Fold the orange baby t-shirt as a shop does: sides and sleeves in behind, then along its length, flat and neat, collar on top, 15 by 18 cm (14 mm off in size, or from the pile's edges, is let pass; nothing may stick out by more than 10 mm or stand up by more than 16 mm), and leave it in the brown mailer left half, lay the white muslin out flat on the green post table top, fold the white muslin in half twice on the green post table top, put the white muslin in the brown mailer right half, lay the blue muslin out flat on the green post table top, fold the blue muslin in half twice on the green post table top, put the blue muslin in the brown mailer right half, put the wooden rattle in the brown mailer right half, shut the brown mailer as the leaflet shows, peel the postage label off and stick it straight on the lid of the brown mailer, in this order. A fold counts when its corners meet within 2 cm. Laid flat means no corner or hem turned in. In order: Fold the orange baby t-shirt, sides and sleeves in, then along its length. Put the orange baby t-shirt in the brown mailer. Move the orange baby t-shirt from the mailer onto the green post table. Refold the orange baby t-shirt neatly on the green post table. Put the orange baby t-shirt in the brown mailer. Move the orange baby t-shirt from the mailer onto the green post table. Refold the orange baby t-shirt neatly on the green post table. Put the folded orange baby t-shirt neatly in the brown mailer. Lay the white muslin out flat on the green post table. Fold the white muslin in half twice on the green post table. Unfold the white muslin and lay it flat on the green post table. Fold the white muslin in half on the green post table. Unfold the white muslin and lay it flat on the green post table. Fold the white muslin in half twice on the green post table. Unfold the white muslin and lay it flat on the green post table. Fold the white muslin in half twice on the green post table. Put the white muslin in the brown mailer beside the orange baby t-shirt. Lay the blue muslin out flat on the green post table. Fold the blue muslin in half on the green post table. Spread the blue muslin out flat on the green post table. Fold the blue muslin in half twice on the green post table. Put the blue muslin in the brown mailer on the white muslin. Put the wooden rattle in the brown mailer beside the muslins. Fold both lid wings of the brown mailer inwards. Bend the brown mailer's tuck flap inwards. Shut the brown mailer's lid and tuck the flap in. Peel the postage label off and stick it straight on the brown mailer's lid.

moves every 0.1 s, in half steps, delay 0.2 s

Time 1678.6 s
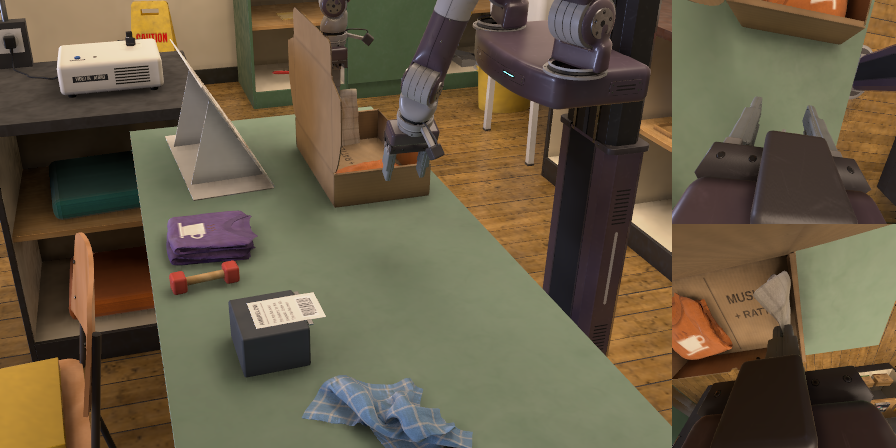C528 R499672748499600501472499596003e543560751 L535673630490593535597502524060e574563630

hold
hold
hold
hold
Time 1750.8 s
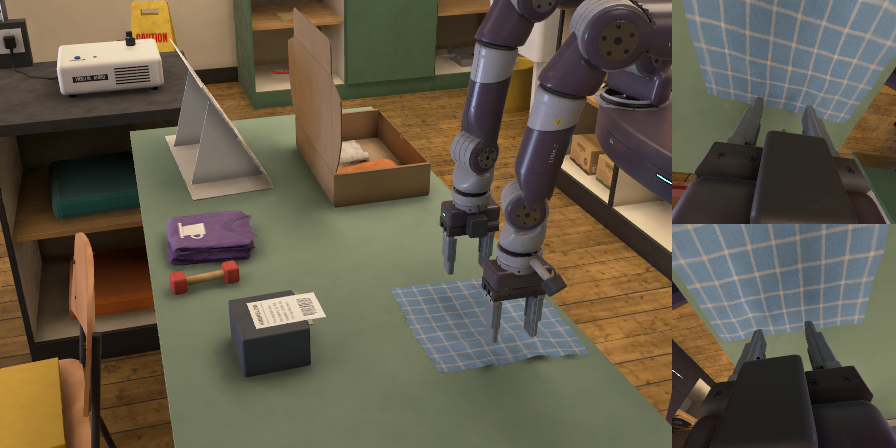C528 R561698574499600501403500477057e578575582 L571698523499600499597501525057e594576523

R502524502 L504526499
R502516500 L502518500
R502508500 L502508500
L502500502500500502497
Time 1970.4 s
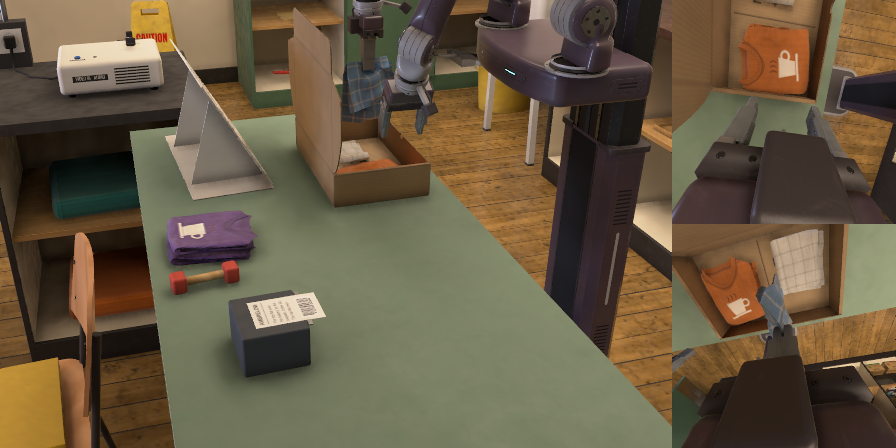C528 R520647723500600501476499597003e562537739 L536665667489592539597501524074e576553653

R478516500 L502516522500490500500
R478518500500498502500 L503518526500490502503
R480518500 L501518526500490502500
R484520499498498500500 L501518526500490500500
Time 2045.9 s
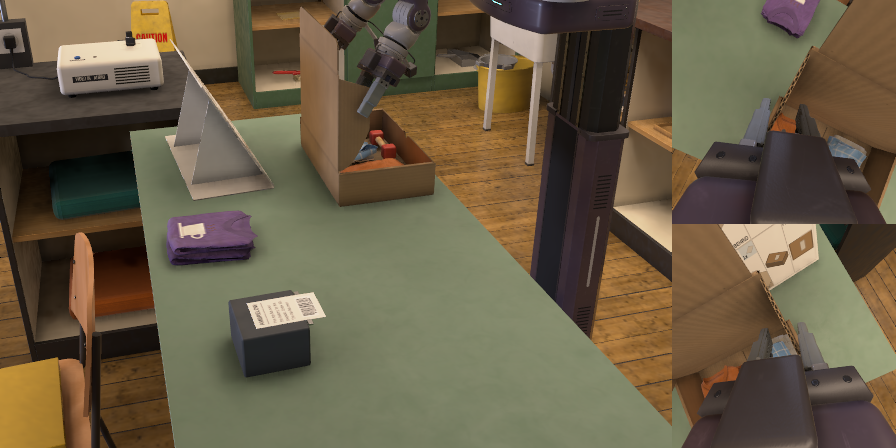C528 R490652749439579501501500600034e540539754 L512652667447579469449500586038e551538685

R504500501500482500500 L504500501500518500494
R502498502500484500494 L502500502500516502500
R502498502500486500500 L502498502500514502494
R502498500498488500494 L502498502500512500500
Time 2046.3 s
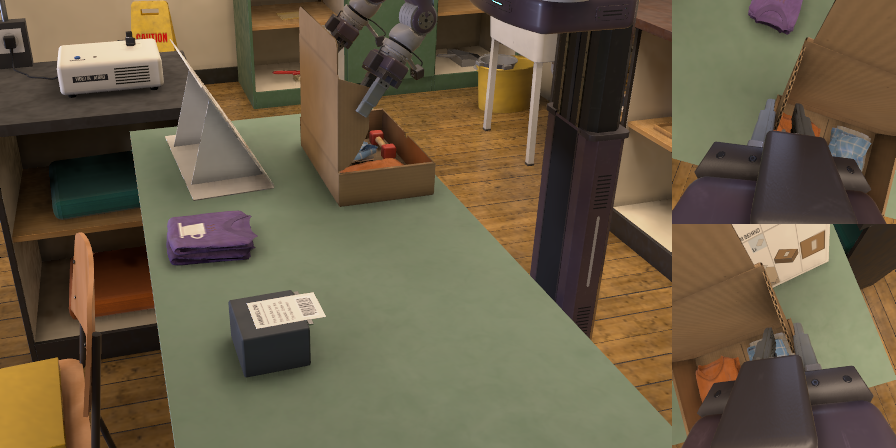C528 R490652749439579493488500599022e539539758 L512652667444579476461500592027e551539681

R504498499 L502498502500506500494
R502498502500498502494
R502498500 L502498502500500500494
R502498500500500500497
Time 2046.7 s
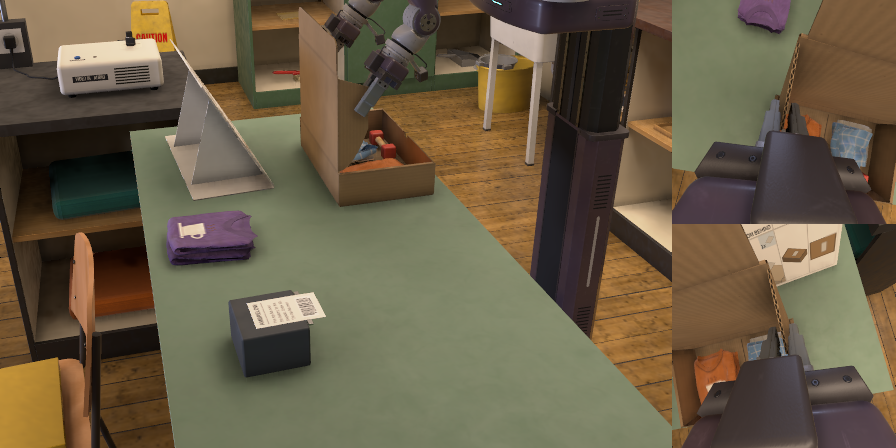C528 R490652749440579488481500598011e539539760 L512652667442579480467500594015e552539680

L502498500500500500497
R504498499500500500497
hold
hold
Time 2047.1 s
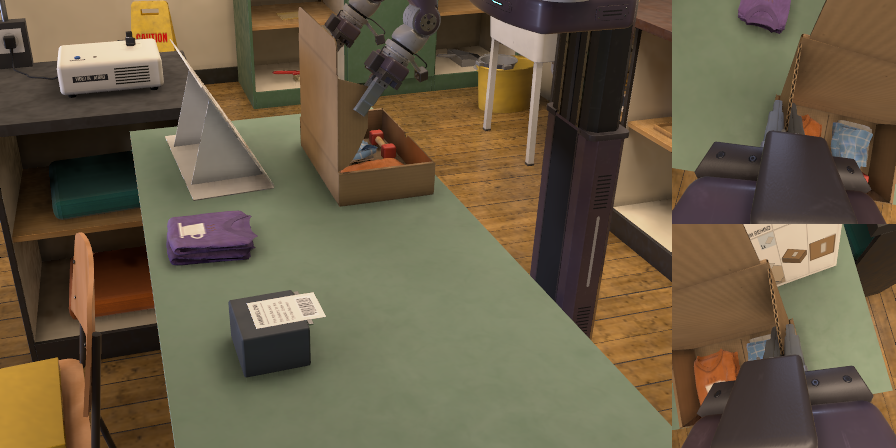C528 R490652750439579488481500598007e539539760 L513652667442579479467500594007e552538680

L501498504502502500497
L501498504502500500500
R503498495498504500500 L501498504500496500500
R505498493498510500500 L499498506500490500500
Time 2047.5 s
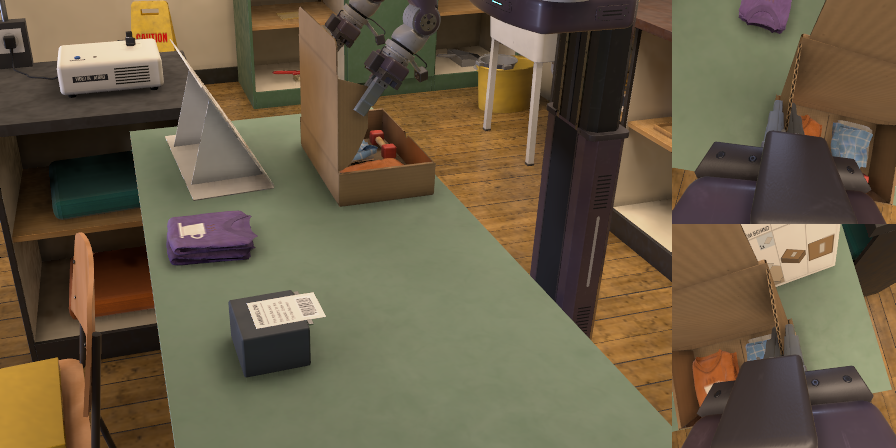C528 R490652750439579489481499598006e539539760 L513652667442579479467500594006e552538680

R504498489500516500500 L500498508502484500500
R502498487500520500500 L498498511502480502500
R502498487498522500500 L498498511500478502500
R502498487498524500500 L496498511500476500500
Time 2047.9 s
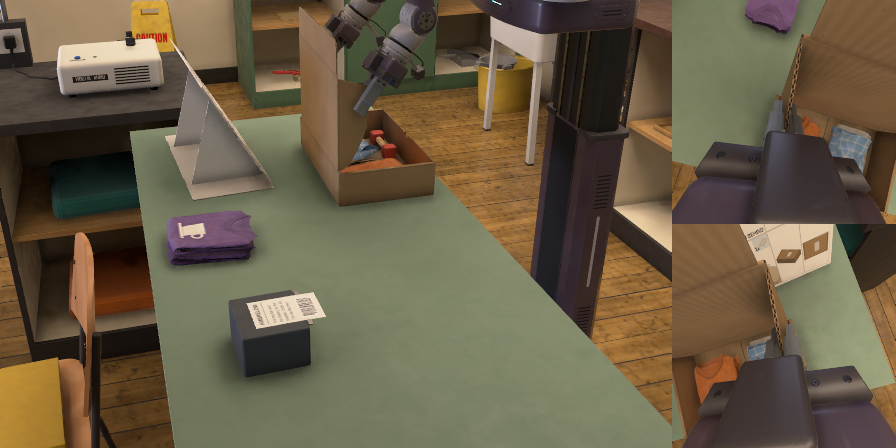C528 R490652749439579496492499600006e540539755 L512652668445579473457501590006e551539685

R502498487498526500500 L494498511500476500500
R502498487498526500500 L494498511500474502500
R502498487498526500500 L496498509500474502500
R500498488498524500500 L496498509500476502500
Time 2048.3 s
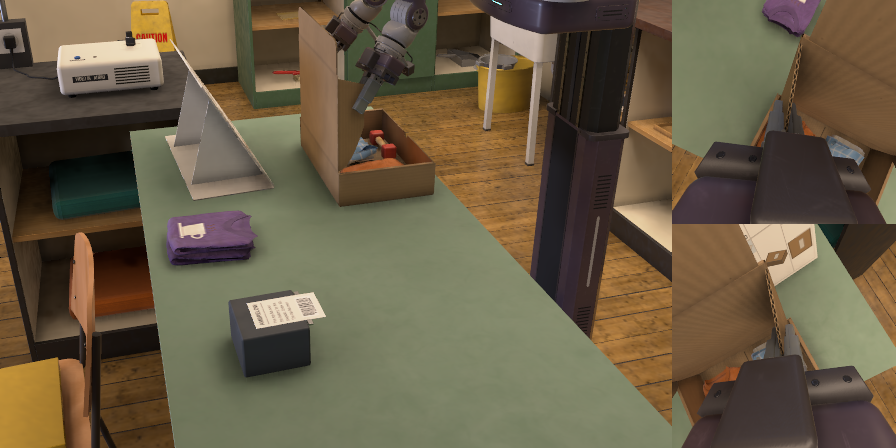C528 R490652746439579508512499599006e541540748 L511652670451579463440501580006e550539692

R500498490500522500500 L495498507500478502500
R500498490500518500500 L497498507500482502500
R501498494498512502500 L497498507500488502500
R503498495498506502500 L499498504500494500500
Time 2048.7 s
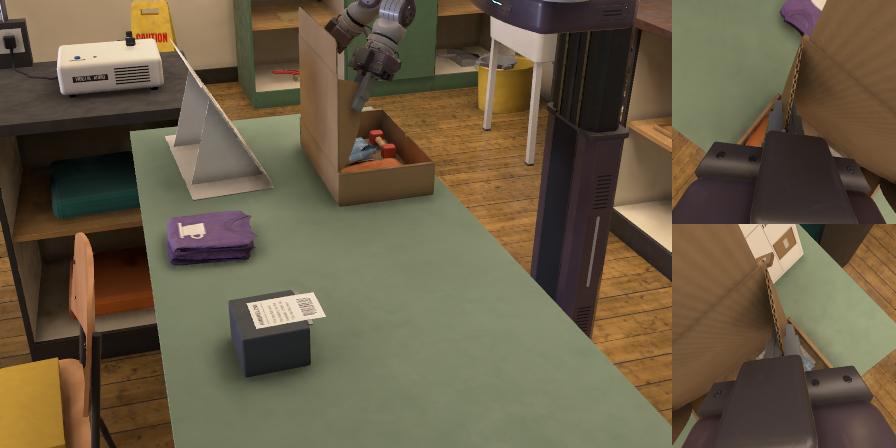C528 R490652744442579519530499595006e541540743 L510652671459579455426500567006e550540696

hold
hold
L502498502
hold
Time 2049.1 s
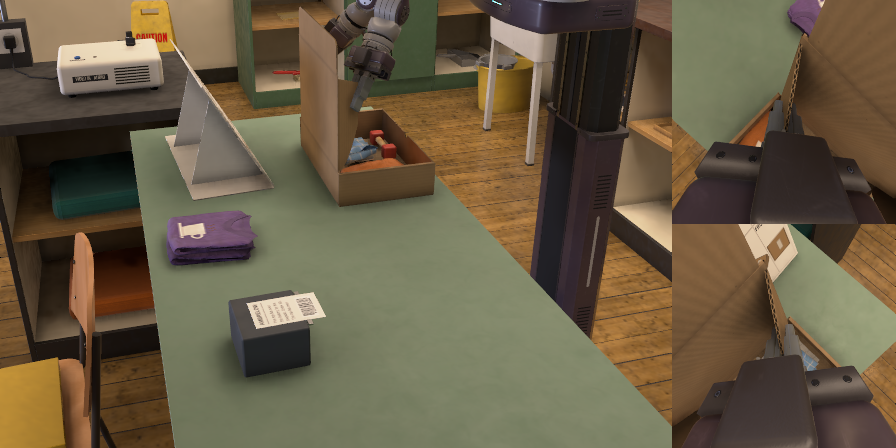C528 R490652744442579521534500594006e541541742 L509652671461579453423500564006e549540697

L502498502500500500500
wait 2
R502498500500496500500 L502498502500506500500
R502498502500490500505 L504498499500510500505
R505498503500486500500 L506498499500514500500
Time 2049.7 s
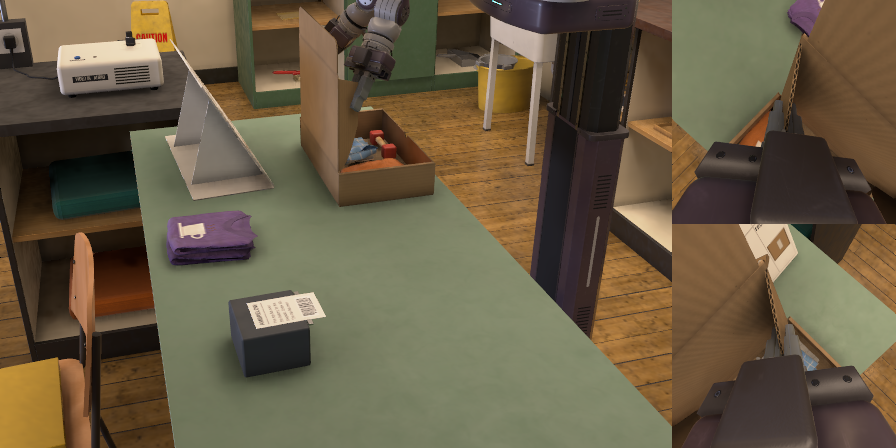C528 R490652744442579520533500594006e541541742 L509652671460579453424500565006e549540697

R505498505500482500500 L507498497500516500500
R505498507500480500500 L507498495500520500500
R505498507500478500507 L507498495500522500507
R505498507500478500500 L509498494500522500500
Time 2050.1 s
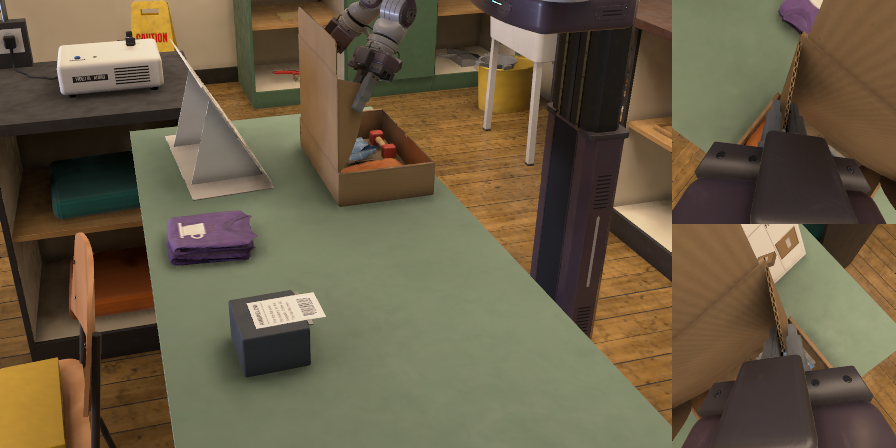C528 R490652745440579513521500598011e541540746 L510652671455579459433500574011e550539694

R505498507500478500507 L509498496500524502507
R506498509500476500500 L511498494500524502500
R506498511500476500506 L511498496502522500506
R506498511500478500500 L509498496500522500500
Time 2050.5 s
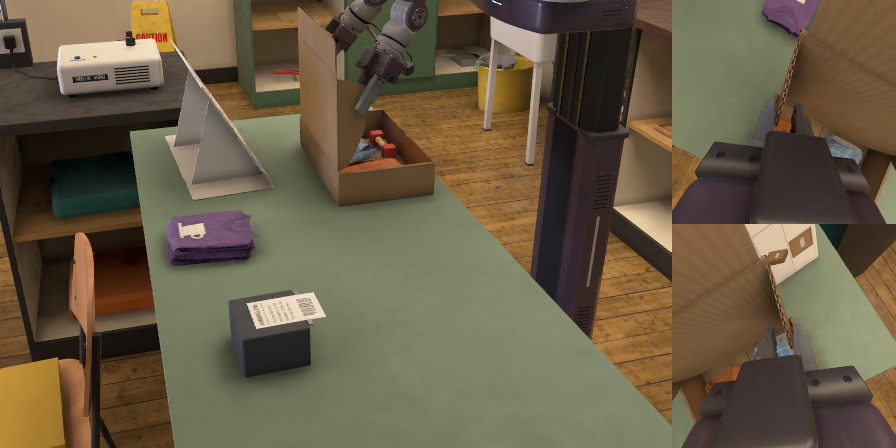C528 R491652747439579502503500600026e541539752 L512652669447579468448500585026e551539688

R508498511500478500505 L513500493500522500505
R508498511498480500500 L513498495500520500500
R510498508498482500503 L513498495500518500503
R510498508500486500500 L511498496500516500500
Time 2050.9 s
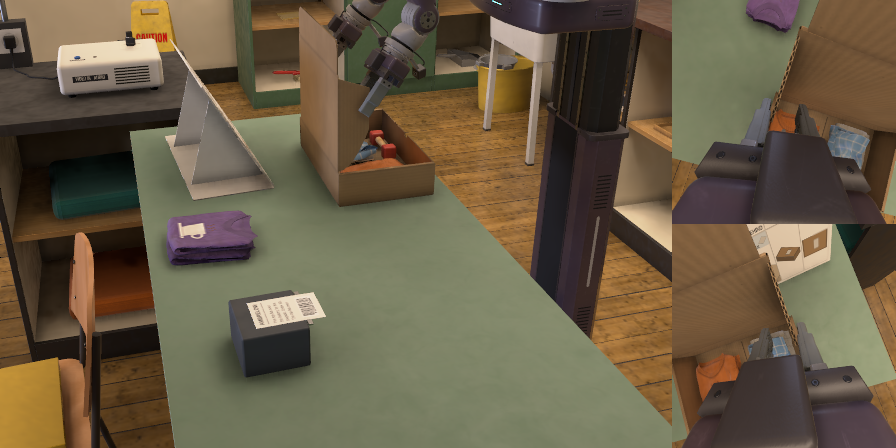C528 R492652749439579491486500599037e540539758 L514652668443579477462500593037e552538683

R507498507500490500500 L510498498502512500500
R505498503500494500500
hold
hold
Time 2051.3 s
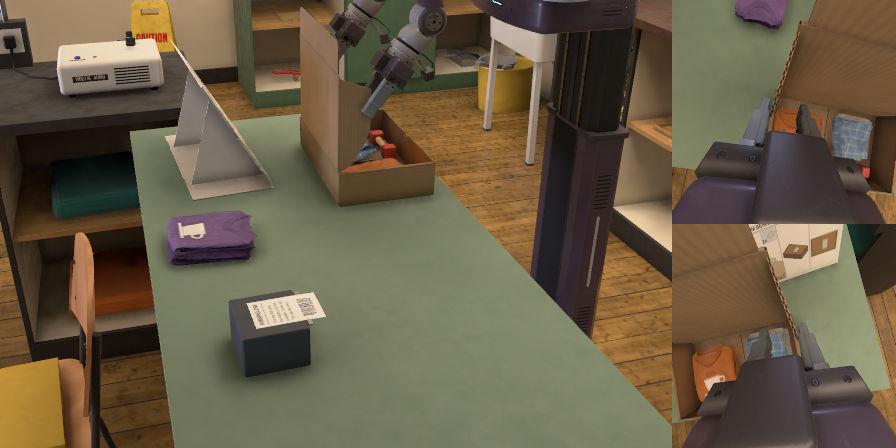C528 R493652750440579486478500597040e540539761 L516652668441579482471500596040e553538679

hold
hold
R500500500
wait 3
R503498504500494500500 L504498497500504500500
R503498506500490500503 L507498495500510500503
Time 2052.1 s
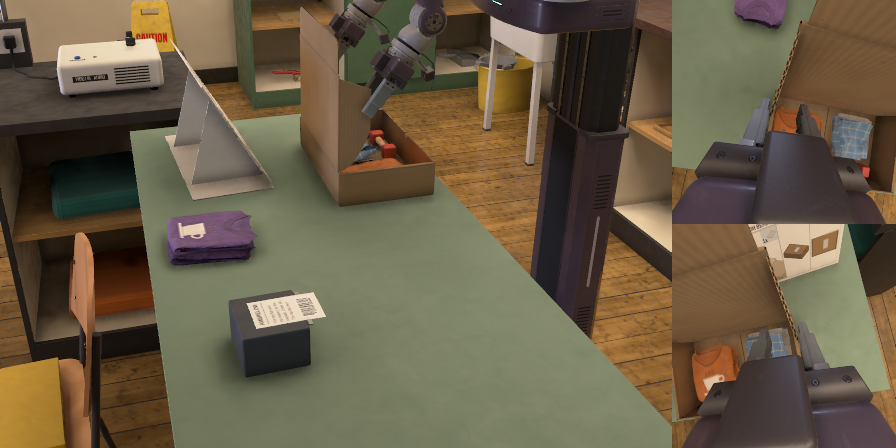C528 R493653750440579486478500597040e540539761 L516652668441579482470500596040e553538679

R504498509500486500500 L509500492500514502500
R504496511500482500500 L509500492500518502500
R507496513500480500500 L511498492500522500500
R507498515498478500500 L514498489500522500500
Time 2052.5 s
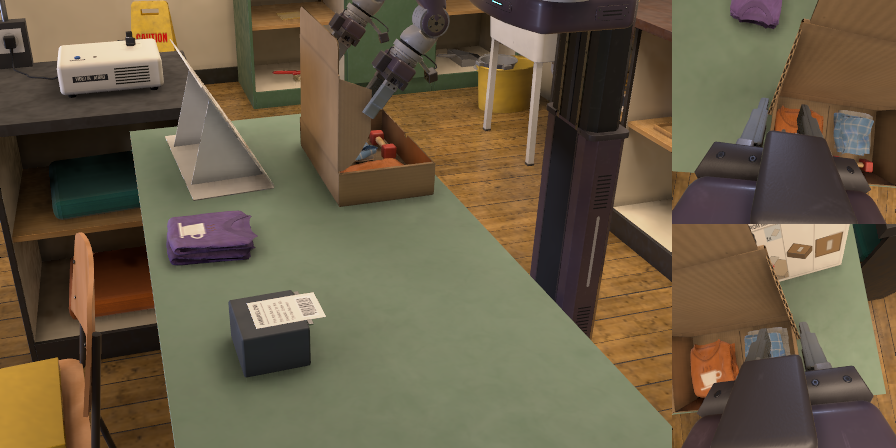C528 R493652752442579481469500595043e539539766 L517652666440579487479500598043e553538673

R508498519498480500500 L516500489500520500500
R512500520500482500500 L519500490500518500500
R518500521500484500500 L527498491500516500500
R523498522500486500500 L531498490500514500500
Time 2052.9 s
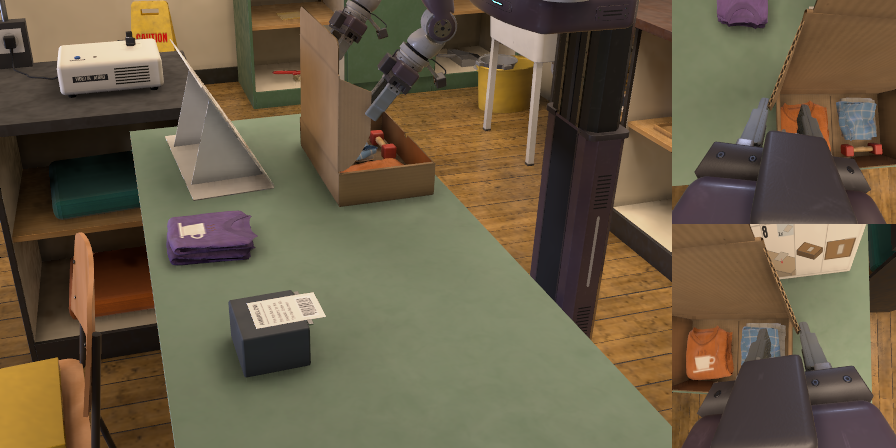C528 R495652755445579472455500589043e538538774 L519653664439579497495500600043e556538665

R523498522500488500500 L531498490502512500500
R522498520500490500500 L531498492502510500500
R519498517500492500500 L526498495500508502500
R514498512500494500500 L516498497
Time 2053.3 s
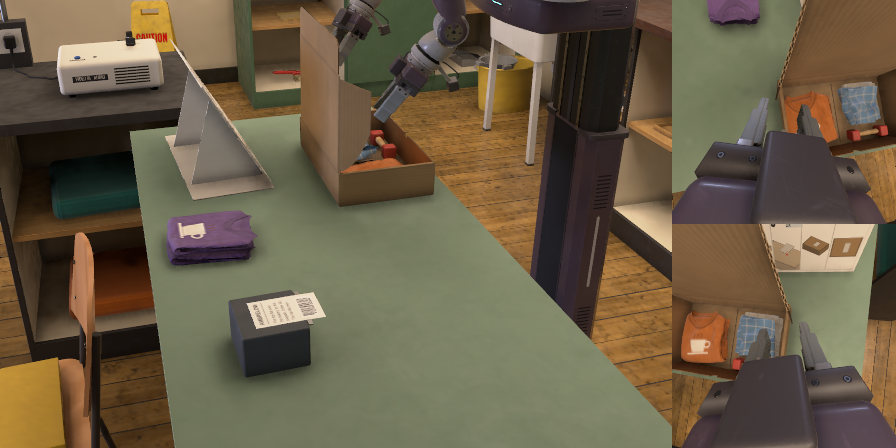C528 R499652760449579466445500584043e538538780 L526652662439579503505500600043e559538658

R507500507 L510500498500502500500
hold
hold
hold
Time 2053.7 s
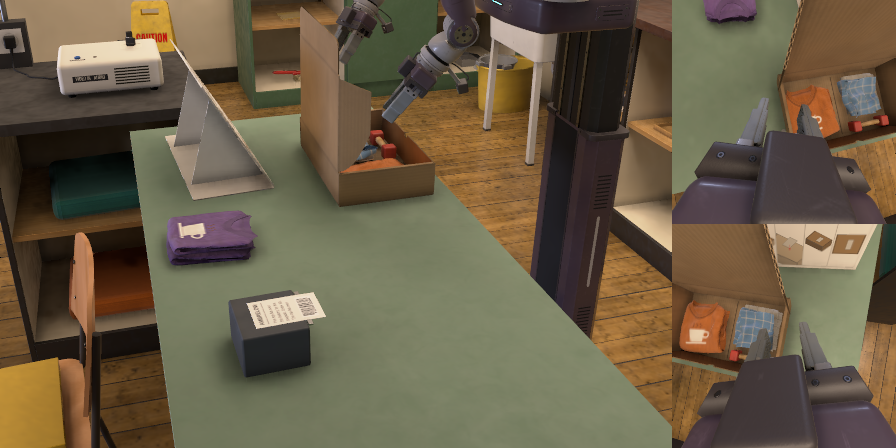C528 R501652762450579465442500582043e538538783 L529653661438579505508500600043e560539656

R503486495498494502500 L504496497500504500500
R504476489498486502500 L503496495500510502497
R505466483498480500500 L503496493501514504500
R505458481496476503500 L504496489501516506496
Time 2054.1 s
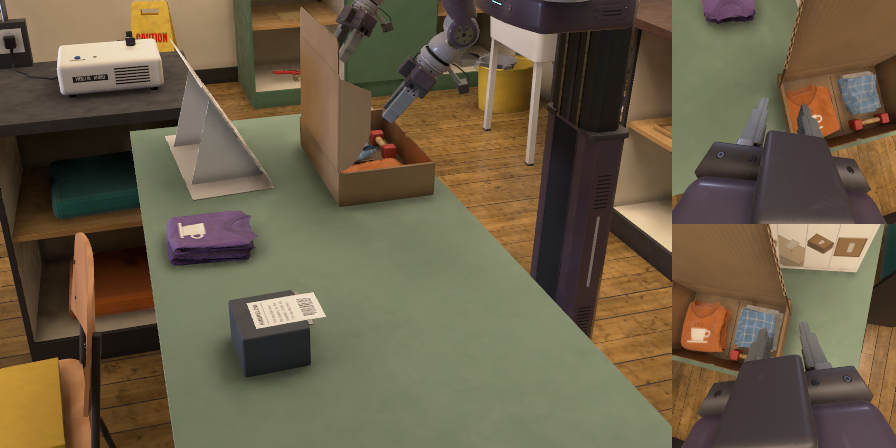C528 R501650761451578462438500579043e539536783 L529652660438578507512500599040e561539654

R506452478496472503500 L506494487503518506500
R506446477496468503497 L506494487503520506496
R505444475496466503500 L506494487501520506500
R507446472494466503500 L506494489501520506496
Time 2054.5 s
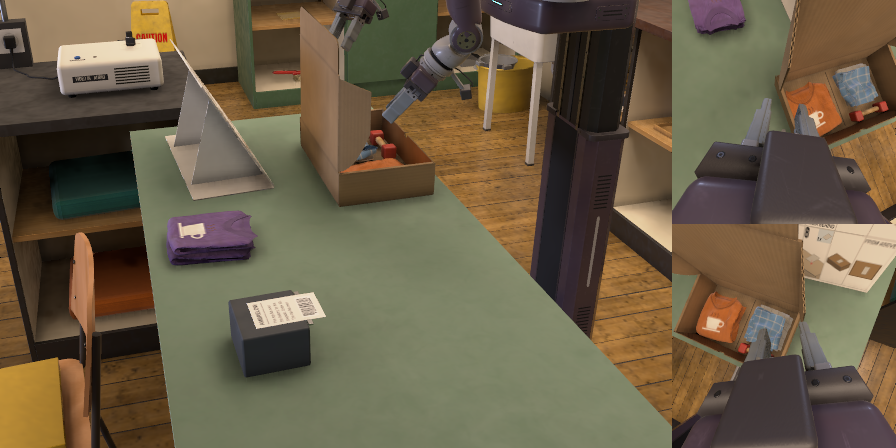C528 R502640756459577451423500564040e541528784 L529651658437576517526500597032e564539646

R506446468496468503500 L504494489503520506500
R506446466498468500500 L502494489503522507496
R503444461500470500500 L502494489503522507500
R502442455502472500500 L500492488503520507496
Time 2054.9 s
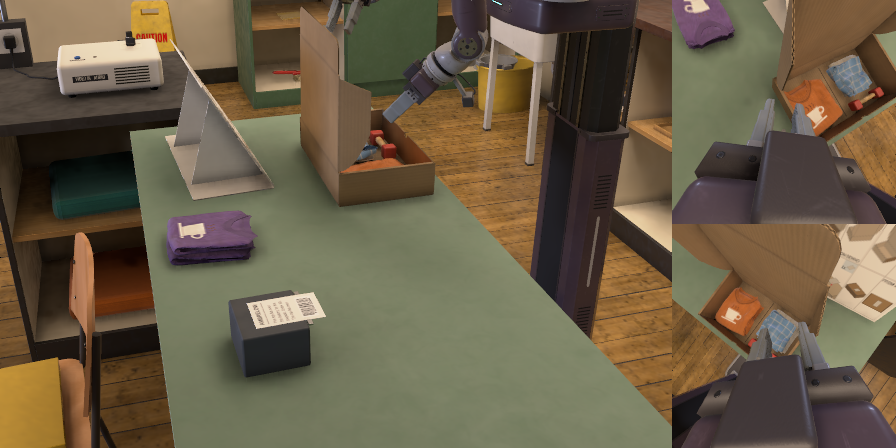C528 R503628749471575441410499544040e544520782 L530651655437573528541500591024e568540639

R499442451504472497500 L495492487505520507500
R496444448504472497500 L493494487505522507495
R494448444502472500500 L492496489503522507500
R490454445502472500500 L490496490503520507496
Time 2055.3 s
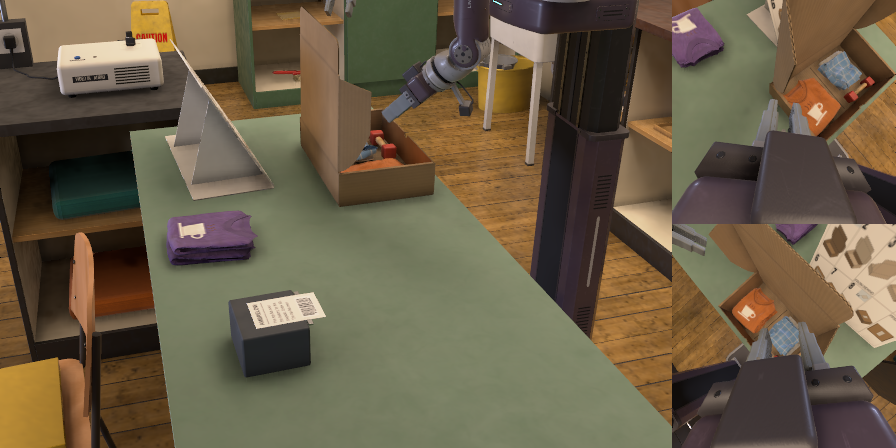C528 R503615739485577439403500524040e548512776 L529649652439568541556499583015e570542634

R488466447504472499500 L486494492505522507500
R484476448504472499500 L482494493505524507497
R476484448502472500500 L472496493507526507500
R468488449502470500500 L462498491507528505500
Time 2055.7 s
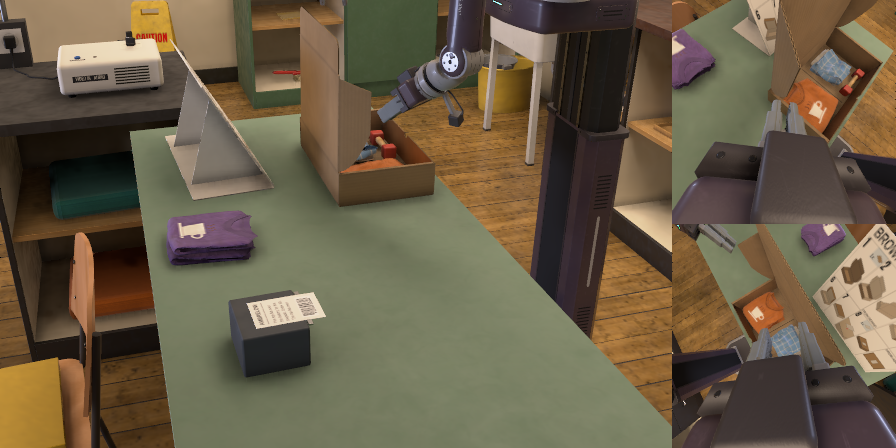C528 R500608726499580440400500502040e547511769 L526649650444564553569500572005e570546631

R464492452504472501500 L458500492505528505500
R468494457502476502500 L458498496505526505495
R475494466500480502500 L469498496505520505500
R483494477500486502500 L479498498503512504500
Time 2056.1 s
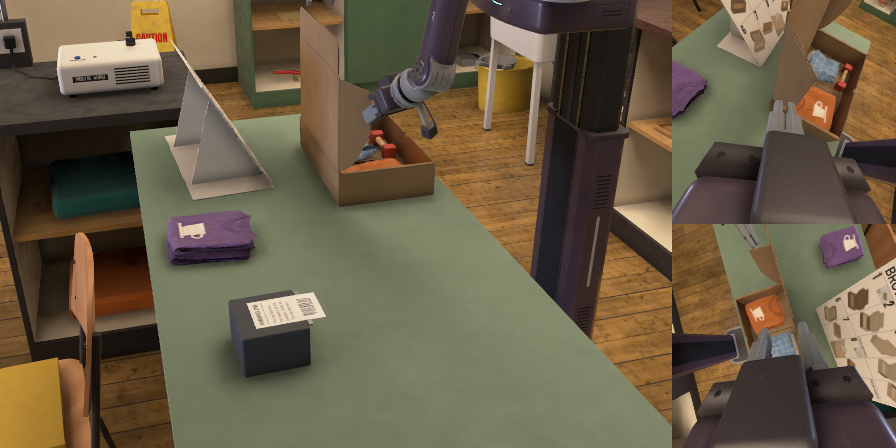C528 R492606715512582443402500481040e540519762 L516649648456559567583499555000e565554631

R494494489500494500500 L492496501500506502500
hold
hold
hold
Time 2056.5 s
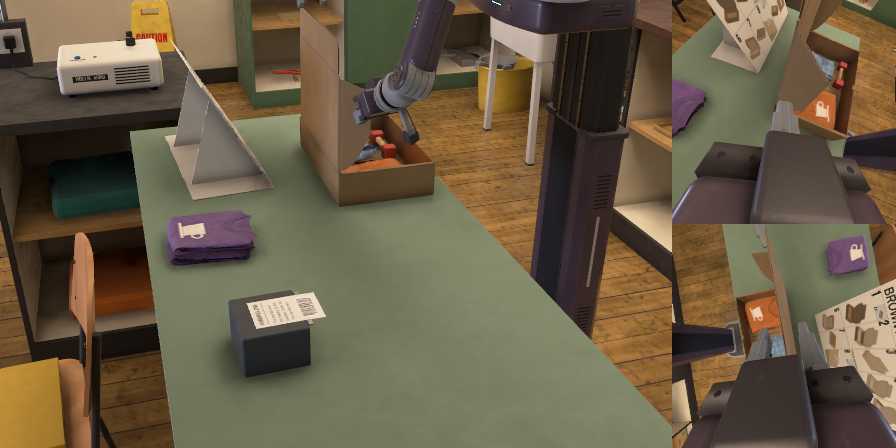C528 R489606711515582445403501474040e538522760 L513649647459558571587500550000e564557631

hold
hold
L500498502
L501498504
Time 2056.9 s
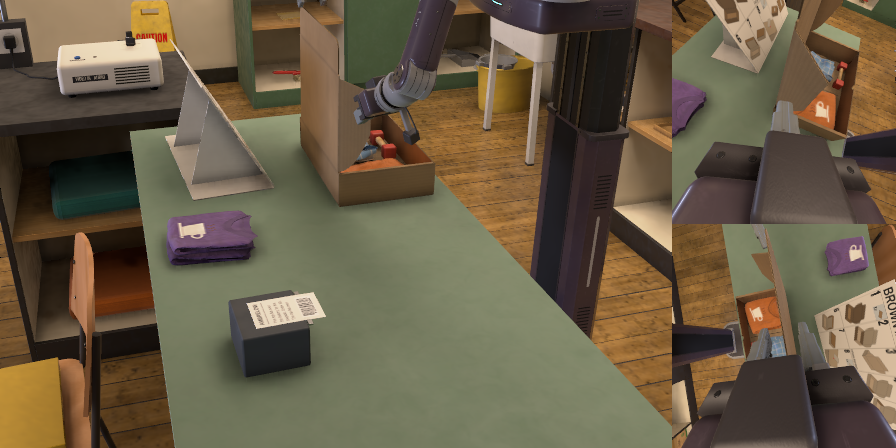C528 R489606711515582445403500474040e537522760 L513649647459558571587500550000e564557631

R503498504
hold
hold
hold
R504504499500500502496
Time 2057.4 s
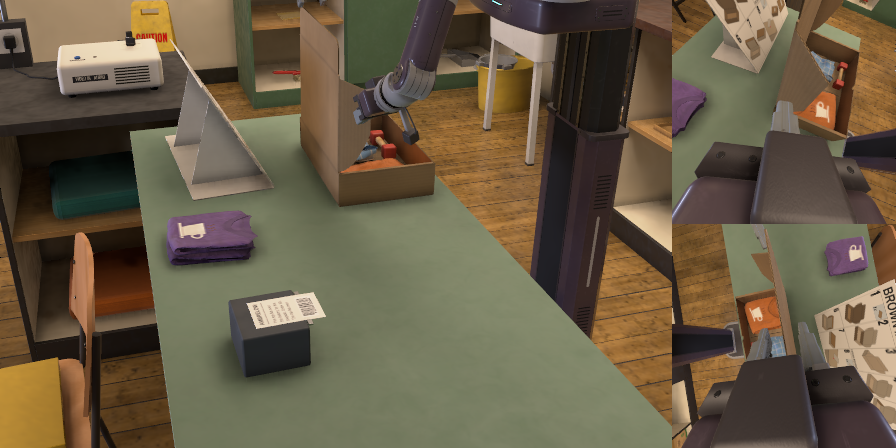C528 R489606712515582445403500474040e537522760 L513649647459558571586500550000e564557631

R507512495498500502492
R512516490498500502500
R514522487500500502495
R515526485499500504500
